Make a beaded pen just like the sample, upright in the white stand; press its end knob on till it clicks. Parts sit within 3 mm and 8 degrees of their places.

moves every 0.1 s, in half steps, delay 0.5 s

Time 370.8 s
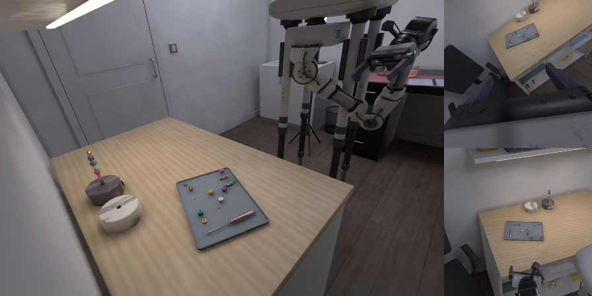C528 R614543424422550463465514593110e659599473

hold
B504501500
B516504500
B531508500
B545512500
B554514499
B557515499
B555514499
B548512500
B536509500
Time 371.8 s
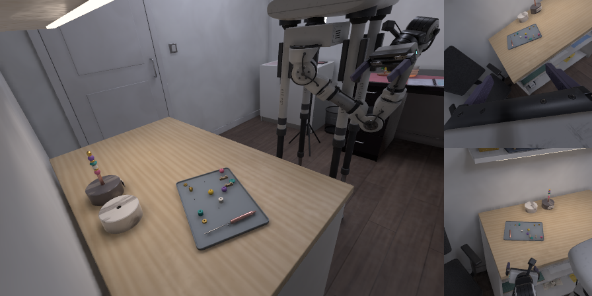C528 R608543414422550463465514593110e653599464

B521505500
hold
hold
hold
hold
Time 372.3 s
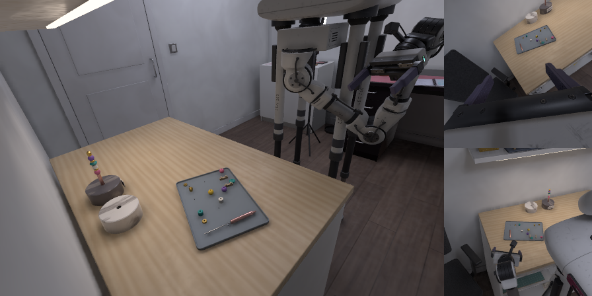C528 R594543391422550463465514593110e640599440

hold
hold
hold
R482512492501498498496e501502507
R459524483502496494488e500506506
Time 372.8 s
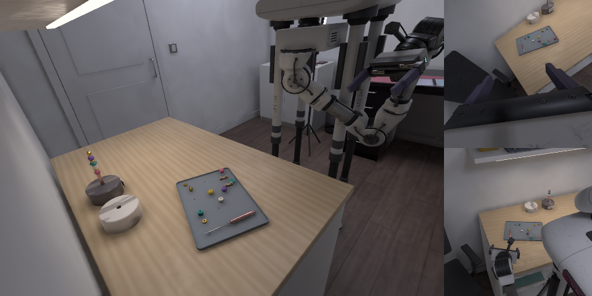C528 R594543390421550463465514593110e639599439

R437538476504494491500e496506505
R422548469505492489482e497504503
R413554465507492488500e500500500
R411554465507492488492e498496488
R411552465507490488500e490496472
R410554467507490488492e482500460
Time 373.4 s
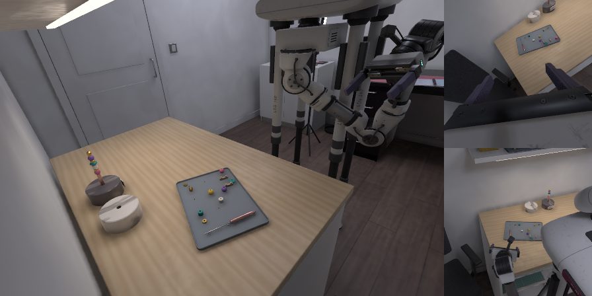C528 R588546387423552462464514592101e638600439

R410554467509492484500
R411554465511492479492
R413554465514494471500
R413554465519494465492e483416400
R414554466522496457500e485372390
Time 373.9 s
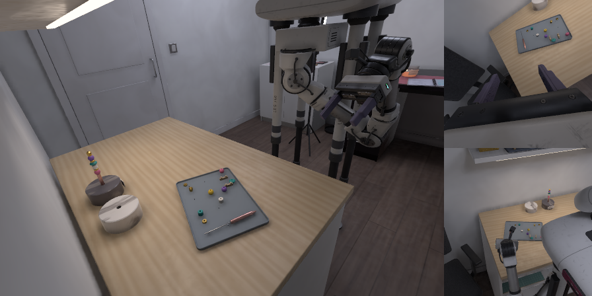C528 R566559378432562461459512590076e636599435

R419552466525496452494e468352385
R424550470525498450500e439348388
R427546472525498450494e411350397
R430544471526498448500e386358409
R430542471526498448493
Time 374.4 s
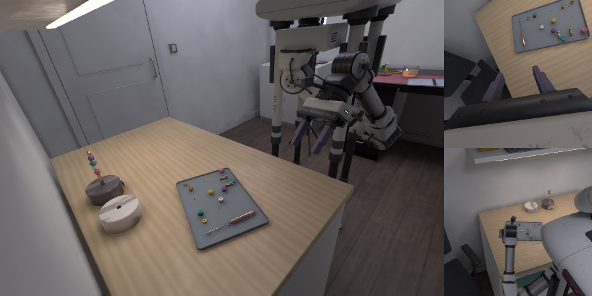C528 R543574369452581468457510590058e632581412

R429544472528498449500e347382440
R427544472527496451494e329384459
R429538468525494450500e312410478
R429538472526496454497e304458492
R441532475521496461500e330486507
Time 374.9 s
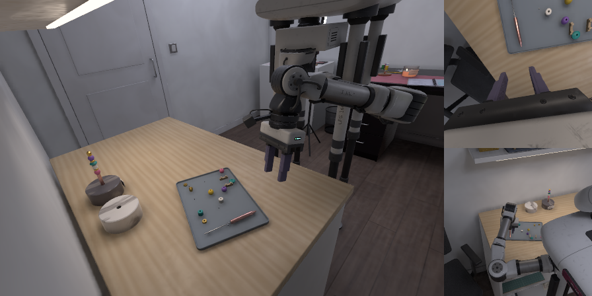C528 R524587361494599490460506591040e608547386

R458522482514498471500e371506513
R477510493508500486500
R490504498
R500502500500500500500
hold
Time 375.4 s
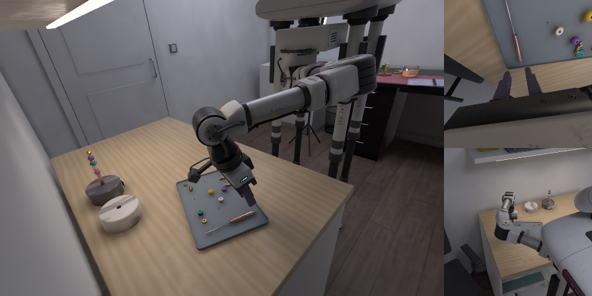C528 R506599354537592516459501591030e562529381

hold
hold
R497516503
R496532505500498500500
R497540507
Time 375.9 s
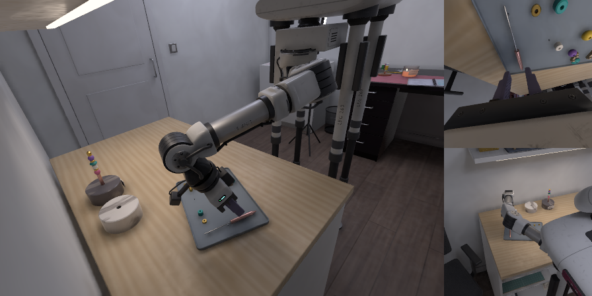C528 R502601352546586521458500591030e553531382

R498536504
R499532502
R500526500
R500516500
hold
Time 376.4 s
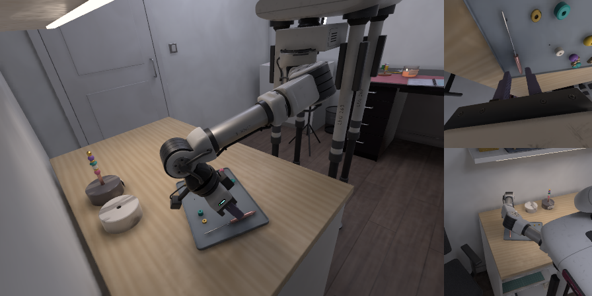C528 R501606353546586522457500590030e552533381

hold
R500500500500500500470
hold
hold
hold
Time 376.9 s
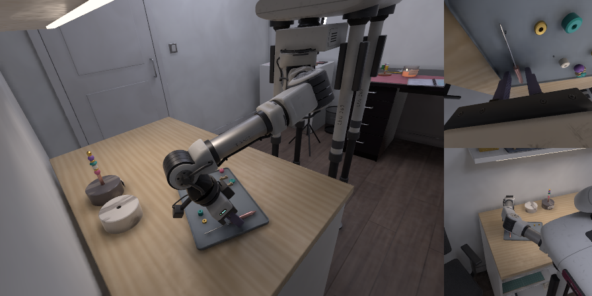C528 R501611354545586521457500590030e552536381

hold
hold
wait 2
R493474501495500513500
R481450505487500527500
R452438510480500542500
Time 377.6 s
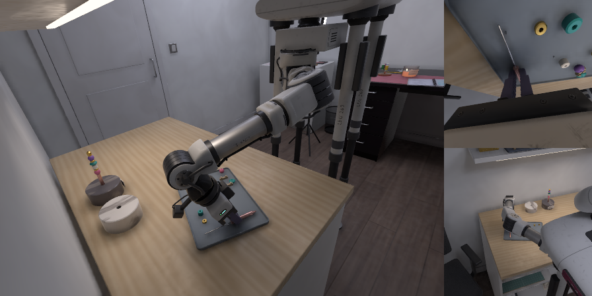C528 R501611354545586521457500590010e552536381

R421446517477500549500
R401454519478500553500
R396456519478500553500
R395458519476500553500
R393458518476502553500
R393462518476502553500
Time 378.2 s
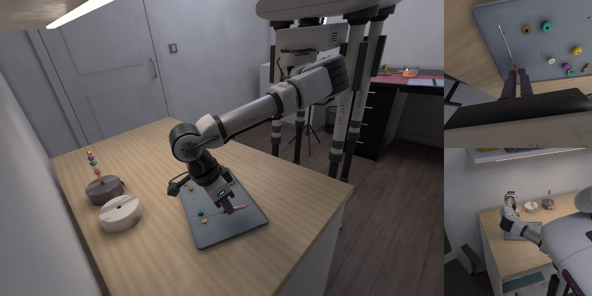C528 R489600356517598507457501590010e562527381

R390466519475500555500
R387474520473500558500
R386480519473500560500
R388488518473502560500
R390492519473502558500
